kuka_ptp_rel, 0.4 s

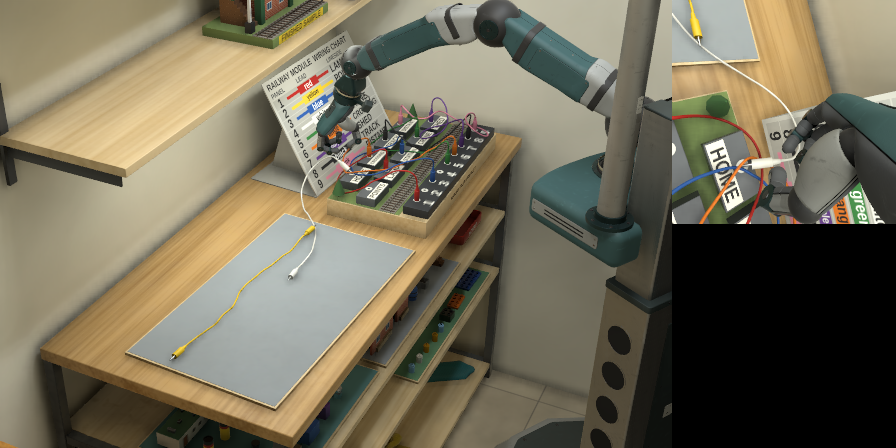R joints -27 57 64 41 -35, 653 294 944, -5 -41 -91, 51 77 -38, 11, tips 18 29 106, 18 65 108, 6 44 74. Torso joints 697. Base. Camera -1200 1541 2102, 71 -47 -52, -55 -84 0

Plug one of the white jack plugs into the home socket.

PTP_REL {A1 -0.98, A2 6.91, A3 -12.42, A4 11.40, A5 -14.86}
GRIP(10.4)
